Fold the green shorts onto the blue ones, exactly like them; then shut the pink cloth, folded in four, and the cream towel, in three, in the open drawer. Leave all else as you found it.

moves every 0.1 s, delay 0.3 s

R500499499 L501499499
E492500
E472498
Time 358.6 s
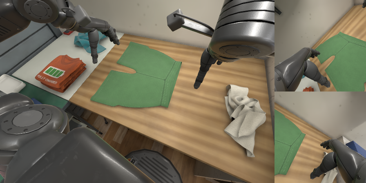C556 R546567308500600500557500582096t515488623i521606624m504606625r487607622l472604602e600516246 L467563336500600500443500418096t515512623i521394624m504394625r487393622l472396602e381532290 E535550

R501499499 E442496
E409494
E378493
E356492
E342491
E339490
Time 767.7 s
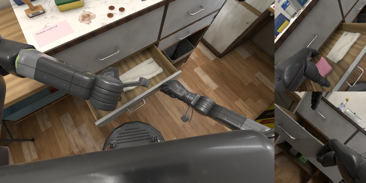C568 R540650311460584537439446557000t515541624i521551625m504549624r488550621l472553609e623588232 L482611299500600500522500402096t515512623i521394624m504394626r487393622l472396602e412554294 E492560

R492499511501500501500
R492500511501500501500
R492500511
R492500511501500501500
R492499511
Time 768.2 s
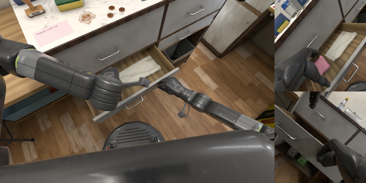C568 R537650315459583538440444557000t515541624i521551625m504549624r488549621l472553609e621591235 L482611299500600500522500402096t515512623i521394624m504394626r487393622l472396602e412554294 E492560

R493499511501500501500
R493499511
R492499511501499501500
R492500511
R492500511501500501500
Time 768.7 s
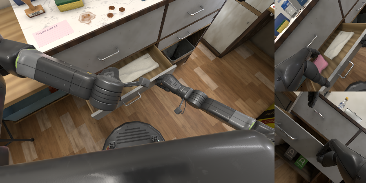C568 R534650320458582539440442556000t515541624i521551625m504549624r488549621l472553609e619593239 L482611299500600500522500402096t515512623i521394624m504394626r487393622l472396602e412554294 E492560

R492499511501500501500
R493499511501500501500
R493499511501500501500
R492499511501500501500
R492499512501500501500
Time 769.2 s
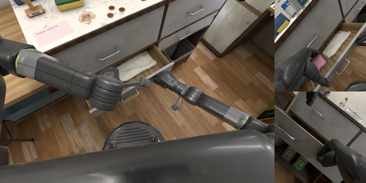C568 R531650325457580541441441555000t515541624i521551625m504549624r488549621l472553609e617596243 L482611299500600500522500402096t515512623i521394624m504394626r487393622l472396602e412554294 E492560

R492499512501500501500
R492499511501500501500
R493499511501500501500
R493499511501500501500
R492499512501500501500t501503499
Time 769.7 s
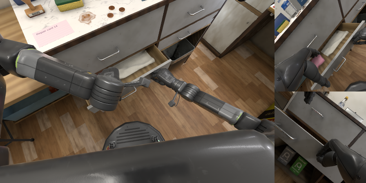C568 R527650330455579542442438554000t515541624i521551625m504549624r488549621l472553609e614598247 L482611299500600500522500402096t515512623i521394624m504394626r487393622l472396602e412554294 E492560

R492499512501500501500
R493499512
R493499511501500501500t500503499
R494499510
R494499509501500501500
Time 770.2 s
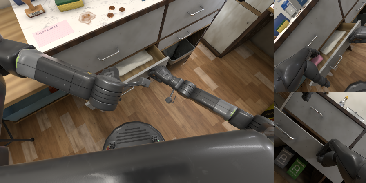C568 R524651335454578543443437553000t515541624i521551625m504549624r488549621l472553609e611600251 L482611299500600500522500402096t515512623i521394624m504394626r487393622l472396602e412554294 E492560

R496499507
R497499505
hold
hold
hold
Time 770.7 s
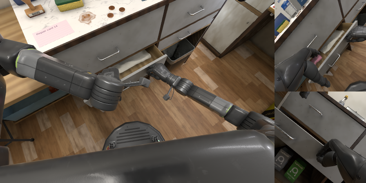C568 R522651339453577544444436552000t515541624i521551625m504549624r488549621l472553609e609601254 L482611299500600500522500402096t515512623i521394624m504394626r487393622l472396602e412554294 E492560

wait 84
R499498501
R498498502
R498498503500500501500
R497499504
R496498505
R496498506501500500500
R496498506
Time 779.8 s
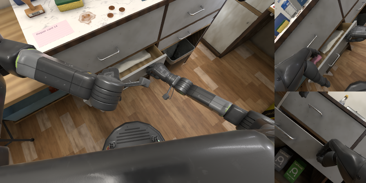C568 R522651339452576544444435552000t515541624i521551625m504549624r488549621l472553609e608601255 L482611299500600500522500402096t515512623i521394624m504394626r487393622l472396602e412554294 E492560

R496498506501500501500
R496498506
R495498507
R495498507
R495498507501500501500
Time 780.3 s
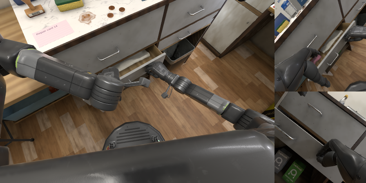C568 R520651341452575545445434552000t515541624i521551625m504549624r488549621l472553609e607602257 L482611299500600500522500402096t515512623i521394624m504394626r487393622l472396602e412554294 E492560

R496498506
R496498506
R496498506
R496498506501500501500
R496498506
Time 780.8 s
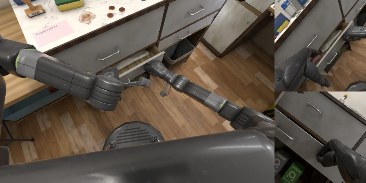C568 R518651344451575545446433551000t515541624i521551625m504548624r488549621l472553609e605603259 L482611299500600500522500402096t515512623i521394624m504394626r487393622l472396602e412554294 E492560

R496498506
R496498507
R496498507501500501500
R496498507
R496498506
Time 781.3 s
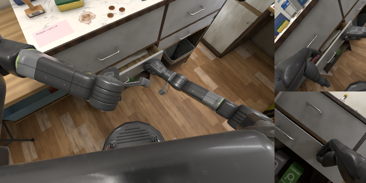C568 R517651347450574546446433551000t515541624i521551625m504548624r488549621l472553609e603603261 L482611299500600500522500402096t515512623i521394624m504394626r487393622l472396602e412554294 E492560

R495498506
R495498506501500500500
R495498506501500501500
R496498506
R496498506
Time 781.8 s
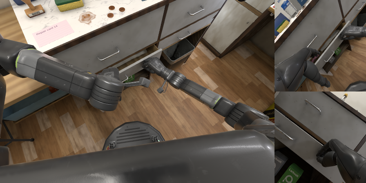C568 R515651349450573546447432550000t515541624i521551625m504548624r488549621l472553609e601604263 L482611299500600500522500402096t515512623i521394624m504394626r487393622l472396602e412554294 E492560

R496498506m500501501
R495498506501500500500
R495498506
R497498505501500501500
hold
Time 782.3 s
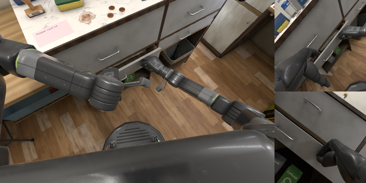C568 R513651352449572547448431550000t515541624i521551625m504548624r488549621l472553609e599604265 L482611299500600500522500402096t515512623i521394624m504394626r487393622l472396602e412554294 E492560

R499498501t501503499i500497499
hold
hold
hold
hold
hold
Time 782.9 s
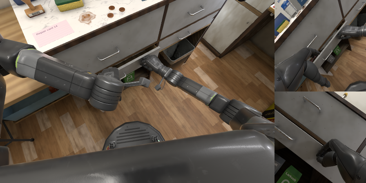C568 R512651353449571548448430549000t515541624i521551625m504548624r488549621l472553609e598604266 L482611299500600500522500402096t515512623i521394624m504394626r487393622l472396602e412554294 E492560

hold
R498498502
R497498504
R496498505
R496498506501499500500
R496498506
R495498506
R495498506e497497508
R495498506e497497509
